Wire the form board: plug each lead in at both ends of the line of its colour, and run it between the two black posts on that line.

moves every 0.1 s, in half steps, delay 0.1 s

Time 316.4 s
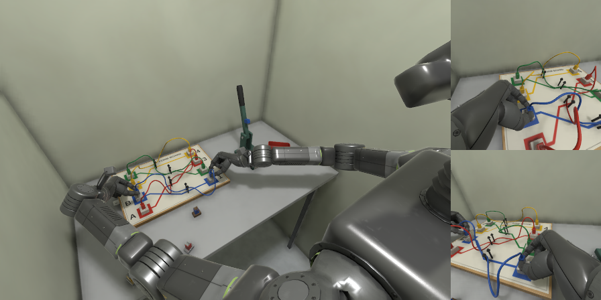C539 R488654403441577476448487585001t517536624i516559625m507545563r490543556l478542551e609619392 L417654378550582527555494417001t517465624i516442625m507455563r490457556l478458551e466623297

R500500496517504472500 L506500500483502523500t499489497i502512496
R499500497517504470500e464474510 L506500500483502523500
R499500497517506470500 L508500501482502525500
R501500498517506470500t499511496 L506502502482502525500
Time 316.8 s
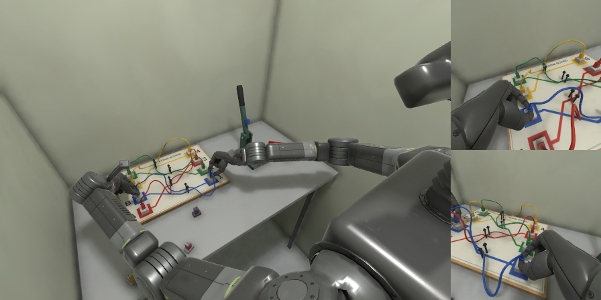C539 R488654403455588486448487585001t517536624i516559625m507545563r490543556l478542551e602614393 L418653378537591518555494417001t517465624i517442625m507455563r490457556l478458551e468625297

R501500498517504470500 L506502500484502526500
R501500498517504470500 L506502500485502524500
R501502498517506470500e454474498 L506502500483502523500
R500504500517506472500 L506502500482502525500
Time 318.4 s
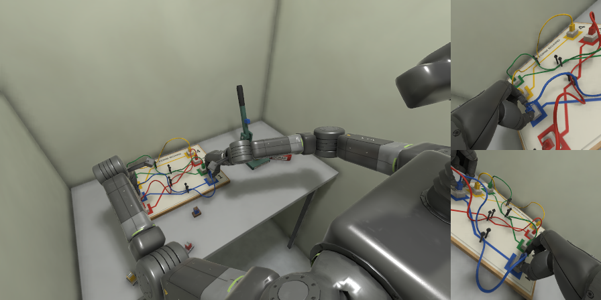C539 R487654403483598505435485574001t518536623i516559625m507545562r490543556l478542551e590606394 L418654378509600500540497409001t518465624i517442625m507455563r490457556l478458551e467624297

R509512499506538502500 L502512490502464505500
R507512498504532500500 L503510492500470504500t497488496
hold
hold
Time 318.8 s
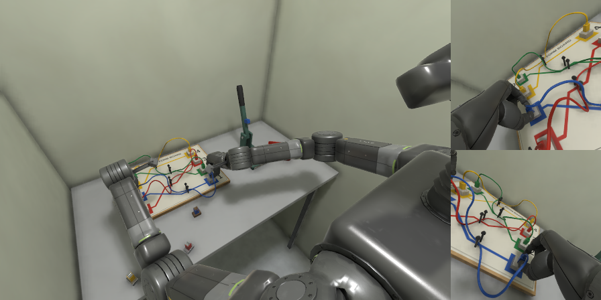C539 R487654402483598511449482584001t517536623i516559625m507545562r490543556l478542551e587609391 L418654378507600504555499416001t516465624i517442625m507455563r490457556l478458551e470629295

hold
R509520503495500507500t501518493i503480492m500500501r499500500 L498518493506500496500t500480492i503519492r500500501l501501501
R514526503494500515500t502527488i505471486e533518504 L498524489515500495500t502471487i505528486
R515530501499502515500t502528487e529520502 L502528488513500499500t501470486i503529485
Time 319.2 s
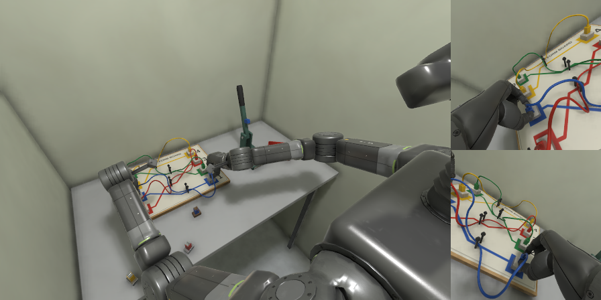C539 R488655402476597509449480584000t517537623i516559625m507545563r490543556l478542551e590610392 L418654378508599510555504416000t517464624i519442625m507455563r490457557l478459551e471630293

R511534500504502508500 L503532491508500503500t501471487r500500499
R509536499506502507500 L503536491508500503500l500499499
R510540497507502505500m500500499 L504540489508500503500t503472487
R507542494511502500500 L508544490504500508500
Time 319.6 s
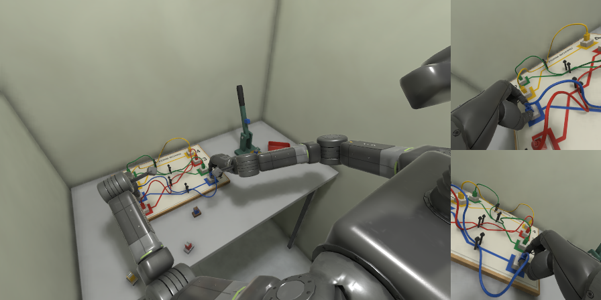C539 R489656402467593515452471583000t517540622i516561625m507545563r489543556l478542551e593613391 L419655377505598520555514417000t516462623i517441625m507455563r490457556l478458551e473635289

R504544495510502495500 L509546493500498511500
R502544501497502490500 L503544497489500500500
R504540508483500487500 L497540501480502486500
R501524509481498487500t502522490i505466484 L497528503480502484500
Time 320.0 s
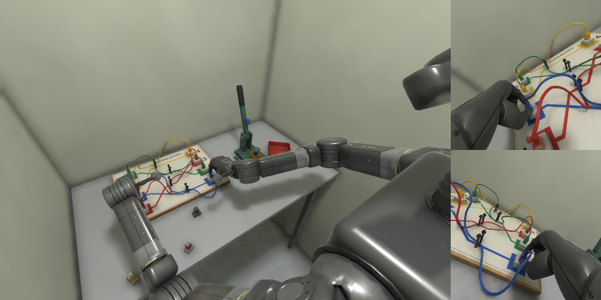C539 R489657401469594516452471583000t517543621i516563626m507545562r489543556l478542551e592614391 L418656377503598519555514417000t516459622i517438626m507455563r490457556l478458551e473635289

R501512509485500488500 L499516502483500489500
R501500509489500490500 L499504502488500493500
R504492508t502524488 L497496501491500495500
R504492506497500497500t502526487i504469485 L498494499494500498500
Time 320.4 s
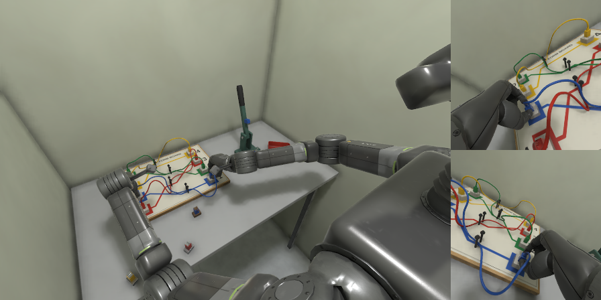C539 R488656402475596508450480584000t517539623i517560625m507545562r489543556l478542551e592612392 L418655377509599512555505417000t516461623i517440626m507455563r490457556l478458551e471632292

hold
Rt502528486i504471486 L501496496497500501500t503472486i505529485
hold
Rt501522490i502478491 Lt502478490i503523490
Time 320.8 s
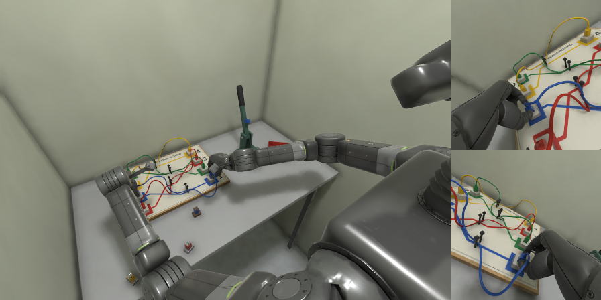C539 R488656402475597507450481584000t517539623i516560625m507545562r489543556l478542551e592611392 L418655377510599510555503416000t516462623i516441625m507455563r490457556l478458551e471631292

R505498504t500508498i501492498 L501498496t501492498i502508498
R507500505t500499500i501500500 Lt500501500i499500500
R507502505500502500500i501501500 Li496499500
Rt500499500i501502500 L503500499t499502499i499499499
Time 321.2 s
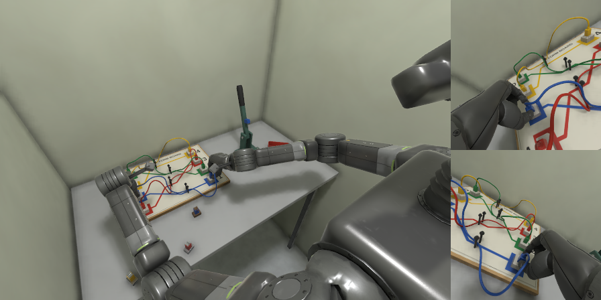C539 R488656403475597508450480584002t518536624i516562626m507545562r489543556l478542551e592612392 L418655377509599510555503416002t517464623i517438626m507455563r490457556l478458551e471631292

Rt500498500i501502500 Lt499502500i499499499
Rt499493500i501505500m500499502r500499501l500499501 Lt499506500i499495499m500500502r500501501l500501501
Rt497489500i499506500m500499506r501497503l500500503 Lt499509501i498492500m500501505r500501502l501503503
R504498500i498504500r500498506l500499504 L501496498t499508501i499494500m500500506r500502506l500501504
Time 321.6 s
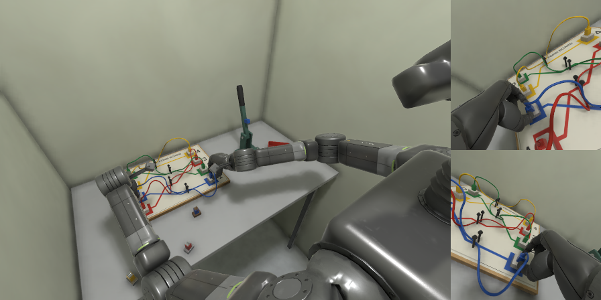C539 R489657403475597508450481585011t517530624i517567626m507544565r490541557l478541552e592612392 L418656377509599510555503416010t516469623i516433625m507456565r490458557l478459552e471631292

R517488506t498495501m500500506l501497504e514490509 L489488490i499498500m500500506r500501504l501502504
R530478516m499500506r500500503l501498504e528484517 L475478480t500503500i500501500m500501505r500503504l500501505
R543464522499500497500r500500502l501499504e537476522 L466464470m500501504r500502503
R547452522496498494500r500500502 L464454463t500501500m500500502r500501503
